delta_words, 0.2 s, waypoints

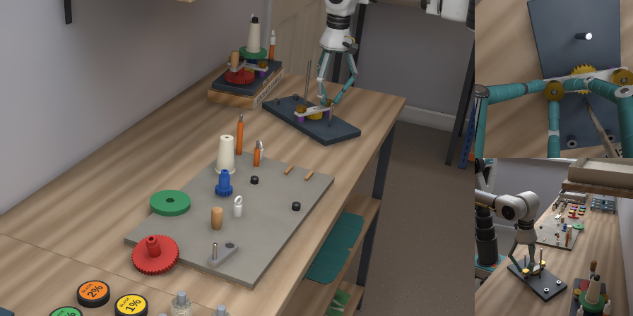R 284 682 1631, 0 100 0, -99 0 10, 27, tips 0 -20 199, 18 11 199, -16 9 199. Base. Camera 746, 3 47 88, 100 -6 0

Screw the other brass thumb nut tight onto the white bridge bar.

R left 1 down 3 near 1 tipaway 0 close 5t500503500i496498500m499500500 B500500500
